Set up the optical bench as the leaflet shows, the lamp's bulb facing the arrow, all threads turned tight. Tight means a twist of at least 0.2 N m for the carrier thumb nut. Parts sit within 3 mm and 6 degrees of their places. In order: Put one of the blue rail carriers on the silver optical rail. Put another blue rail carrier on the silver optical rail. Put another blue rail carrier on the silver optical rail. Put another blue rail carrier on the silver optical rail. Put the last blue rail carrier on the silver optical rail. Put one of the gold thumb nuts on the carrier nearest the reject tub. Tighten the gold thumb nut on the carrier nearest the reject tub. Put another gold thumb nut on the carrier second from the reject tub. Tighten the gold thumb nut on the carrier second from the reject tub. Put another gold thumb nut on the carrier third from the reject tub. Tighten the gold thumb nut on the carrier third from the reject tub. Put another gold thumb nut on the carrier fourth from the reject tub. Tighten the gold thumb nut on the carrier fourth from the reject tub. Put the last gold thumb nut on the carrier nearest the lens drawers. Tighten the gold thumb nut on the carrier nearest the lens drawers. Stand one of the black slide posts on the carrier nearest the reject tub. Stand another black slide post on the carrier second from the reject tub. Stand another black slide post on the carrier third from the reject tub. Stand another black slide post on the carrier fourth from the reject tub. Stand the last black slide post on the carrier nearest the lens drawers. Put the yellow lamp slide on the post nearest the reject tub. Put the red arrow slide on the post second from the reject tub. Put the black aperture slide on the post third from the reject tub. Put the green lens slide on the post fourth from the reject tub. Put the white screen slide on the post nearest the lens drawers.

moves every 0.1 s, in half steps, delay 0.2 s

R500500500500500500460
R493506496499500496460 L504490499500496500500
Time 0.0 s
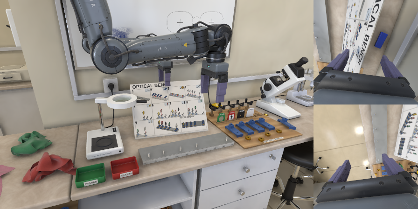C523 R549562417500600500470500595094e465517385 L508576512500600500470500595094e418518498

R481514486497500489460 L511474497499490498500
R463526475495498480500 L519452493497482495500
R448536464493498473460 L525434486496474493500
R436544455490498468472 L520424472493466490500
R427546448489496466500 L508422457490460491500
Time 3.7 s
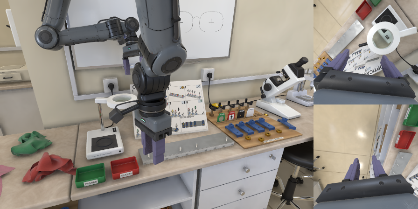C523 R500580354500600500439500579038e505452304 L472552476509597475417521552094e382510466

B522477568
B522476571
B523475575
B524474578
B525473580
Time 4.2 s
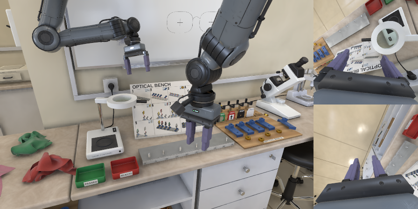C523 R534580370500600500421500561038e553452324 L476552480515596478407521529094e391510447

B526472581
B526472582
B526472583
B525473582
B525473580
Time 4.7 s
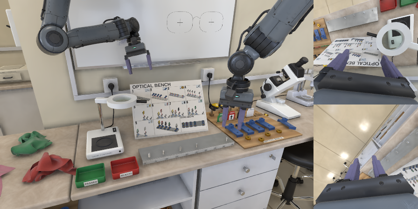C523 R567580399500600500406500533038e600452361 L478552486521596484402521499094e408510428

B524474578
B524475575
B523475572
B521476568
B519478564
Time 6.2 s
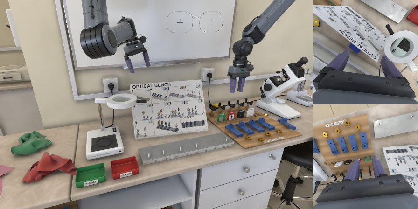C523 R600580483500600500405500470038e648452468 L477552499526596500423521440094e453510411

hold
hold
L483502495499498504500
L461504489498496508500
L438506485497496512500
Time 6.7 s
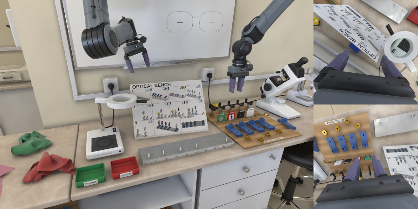C523 R600580484500600500405500469038e648452468 L476552499526597500423520439094e452510410

L421508480498494516500
L401510474497492520500
L388510469495490524500
L384508469497492524500
L384508469497492524500
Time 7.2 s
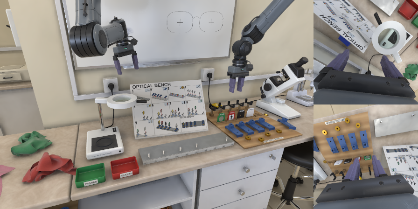C523 R600580484500600500405500469038e648452468 L454555493512599498425507434094e440508405

L386506470497492524500
L384504469497492524500
L383502471497494524500
L383502471497494526500
L383500471497494526500
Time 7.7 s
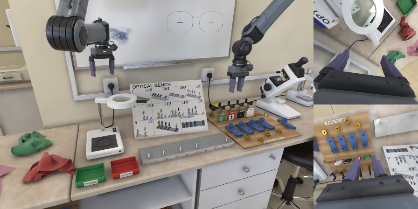C523 R600580484500600500405500469038e648452468 L422556485489599496431490429094e430502398

L384496469497496524500
L384492469499498525500
L383490471497498524500
L385484472497500524500
L387478474497504524500
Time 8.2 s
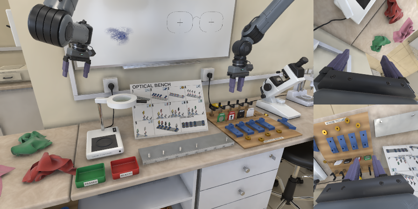C523 R600580484500600500405500469038e648452468 L390555478467594493438473427094e423497393

L387470474496508522500
L392460478492510521500
L411450483491514516500
L430444489489518511500
L462452495490516507500
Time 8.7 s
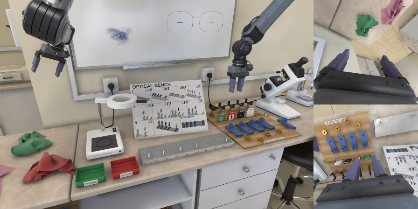C523 R600580484500600500405500469038e648452468 L359547472448585492440457432094e422496393

L480460498491512504500
L492476500
L499494502498502499500
hold
hold
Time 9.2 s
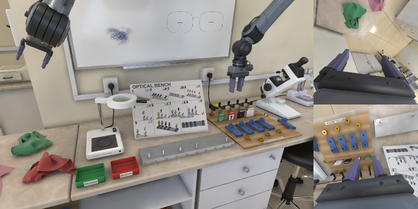C523 R600580484500600500405500469038e648452468 L351537471444582492435450442094e422498395

hold
R500506500e500506500 L500506500e499504498
R500518500e500518500 L500518500e499514498
R500530500e500530500 L500530500e499528498
R500540500e499540496 L500540500e499536498
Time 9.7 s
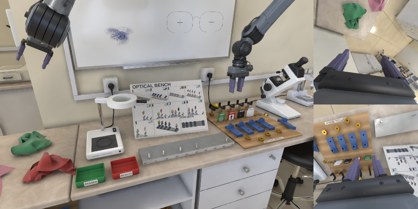C523 R600582484500600500405500469038e648454468 L351539471444582492435450443094e422499394

R501550498e498550491 L500548500e499536498
R500546500e498546493 L500544500e499536498
R498538499e501540498 L500538500e501536498
R500534500e501534502 L500536500e502538499
R500534500e501534502 L500534500e502538499
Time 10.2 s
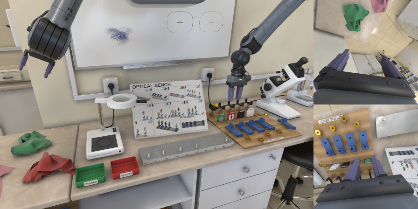C523 R600594484500600500405500469038e648466466 L351550471444582492435450443094e421509394

R500536500e500536500 L499536502e501538498
R500536500e500536500 L500536500e499536498
R500536500e501536502 L500536500e501538498
R500536500e500536500 L500536500e501538498
R500538500e501538498 L500538500e501538498
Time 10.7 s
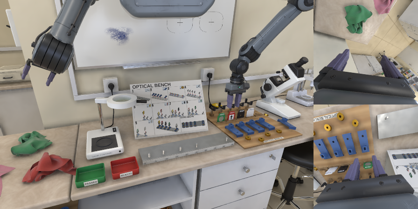C523 R600603484500600500405500469038e648474466 L351560471444582492435450443094e421517394

R500538500e500538500 L500538500e501538498
R500536500e501536502 L500536500e501538498
R500536500e501536502 L500536500e501538498
R500538500e500538500 L500538500e501538498
R500536500e500536500 L500536500e501538498
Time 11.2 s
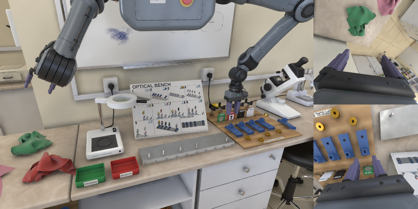C523 R600615484500600500405500469038e648486467 L351571471444582492435450443094e421530394

R500530500e501530504 L500530500e502538501
R500520500e503520511 L500520500e502536501
R500510500 L501510502e502520501
Le501504498
R500500500 L498500499
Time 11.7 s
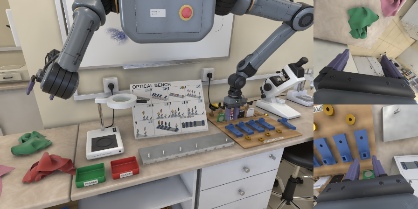C523 R600621484500600500405500470038e648493468 L351578471444582492435450443094e422539395

hold
hold
R505526497
R510550494500502500500
R504552493
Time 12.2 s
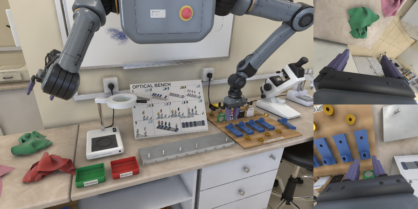C523 R601623484500600500405500469038e648495466 L351578471444582492435450443094e422539395

R501542496
R500524500
R502508501
hold
R499500502502500501462
